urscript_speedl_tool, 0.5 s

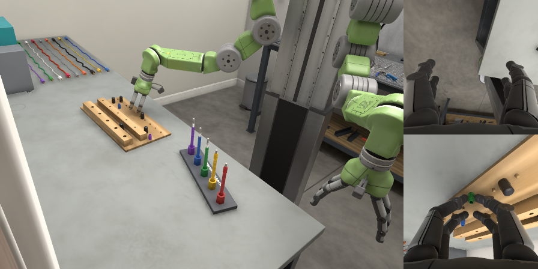R -248 635 1177, -34 94 -1, 3 0 -100, 10, tips 19 -11 147, 18 14 147, -18 12 147, -18 -12 147. L 378 492 469, 0 100 0, -76 0 65, 126, tips 18 74 147, 18 -74 147, -18 -74 147, -18 74 147. Base. Camera 670, 4 54 84, 100 -8 0

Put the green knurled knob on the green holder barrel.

speedl(in_tool([0.000, 0.000, 0.000, 0.00, 0.00, 0.00]), a=5) # right
rq_move(255) # right
set_thumb([0.000, 0.005, -0.003]) # right
set_index([0.000, -0.008, -0.003]) # right
set_middle([0.000, -0.015, -0.003]) # right
set_ring([0.000, 0.013, -0.003]) # right
speedl(in_tool([0.000, 0.000, 0.000, 0.00, 0.00, 0.00]), a=5) # left
rq_move(0) # left
set_thumb([0.000, 0.000, 0.000]) # left
set_index([0.000, 0.000, 0.000]) # left
set_middle([0.000, 0.000, 0.000]) # left
set_ring([0.000, 0.000, 0.000]) # left
set_base([0.000, 0.000, 0.000])
